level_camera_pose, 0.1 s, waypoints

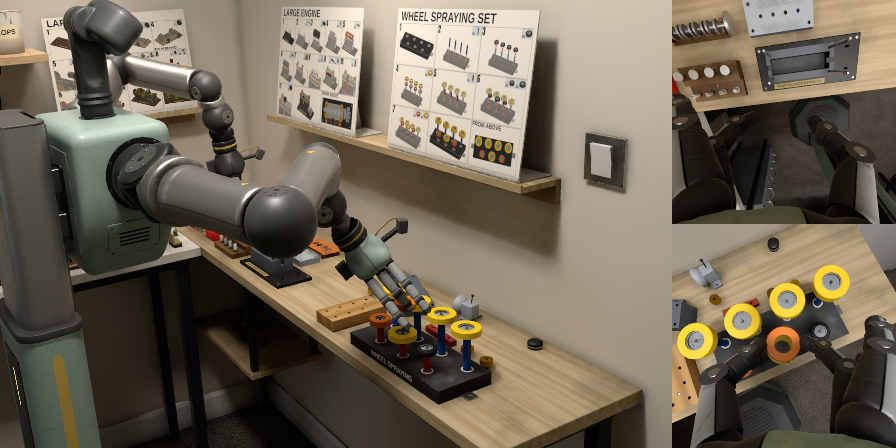R 94 572 1316, 57 82 9, 18 -1 -98, 37, tips 0 -29 145, 23 91 138, 0 26 147, -23 93 137. L -275 544 1883, 12 99 5, 32 1 -95, 55, tips 0 37 145, 23 -101 131, 0 -36 147, -23 -103 129. Base. Camera 718, -2 31 95, 100 5 0
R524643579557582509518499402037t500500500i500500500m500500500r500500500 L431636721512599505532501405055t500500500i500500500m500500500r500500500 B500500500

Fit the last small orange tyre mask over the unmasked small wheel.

R531649565558581506514498401024t500504499m500494498 L432636721513599505533501405056i500498498r500501501
